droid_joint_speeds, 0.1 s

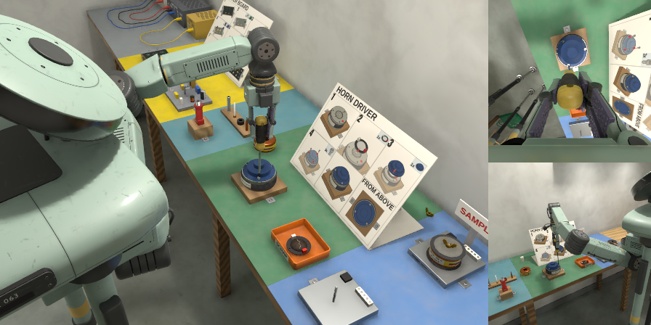R joints -70 115 76 94 63 101 -92, 689 147 237, 1 0 -100, 89 -46 1, 31. Torso joints 618. Base. Camera -5 -594 924, 51 60 -62, 76 -65 0

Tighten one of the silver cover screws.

[0.01, -0.02, -0.03, -0.02, 0.02, 0.05, -2.24, 1.00, -0.009, 0.000, 0.000, 0.00]
